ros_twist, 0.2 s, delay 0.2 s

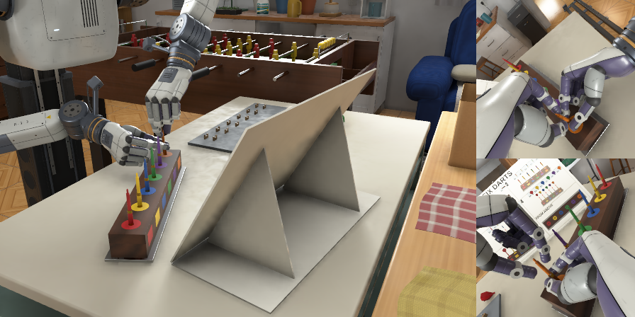R 418 -6 73, 62 74 -27, 77 -64 0, 0, tips 15 37 124, 17 54 126, 6 44 67, -10 41 60, -22 40 54. L 420 -3 110, 0 -1 -100, -23 97 -1, 4, tips 16 -33 124, 16 -60 125, 7 -44 74, -10 -40 66, -21 -39 59. Base. Camera 1148 -628 448, -58 71 -40, 77 63 0

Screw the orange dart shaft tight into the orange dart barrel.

right_twist: {linear: {x: 0.000, y: 0.000, z: 0.000}, angular: {x: 0.00, y: 0.00, z: 0.00}}
right_gripper: {position: 0.001}
right_thumb: {thumb_x: 0.000, thumb_y: 0.000, thumb_z: 0.000}
right_index: {index_x: 0.000, index_y: 0.000, index_z: 0.000}
right_middle: {middle_x: 0.000, middle_y: 0.000, middle_z: 0.000}
right_ring: {ring_x: 0.000, ring_y: 0.000, ring_z: 0.000}
right_little: {little_x: 0.000, little_y: 0.000, little_z: 0.000}
left_twist: {linear: {x: -0.003, y: 0.003, z: 0.000}, angular: {x: -0.01, y: 0.00, z: 0.29}}
left_gripper: {position: 0.004}
left_thumb: {thumb_x: 0.000, thumb_y: 0.000, thumb_z: 0.000}
left_index: {index_x: 0.000, index_y: 0.000, index_z: 0.000}
left_middle: {middle_x: 0.000, middle_y: 0.000, middle_z: 0.000}
left_ring: {ring_x: 0.000, ring_y: 0.000, ring_z: 0.000}
left_little: {little_x: 0.000, little_y: 0.000, little_z: 0.000}
cmd_vel: {linear: {x: 0.000, y: 0.000}, angular: {z: 0.00}}
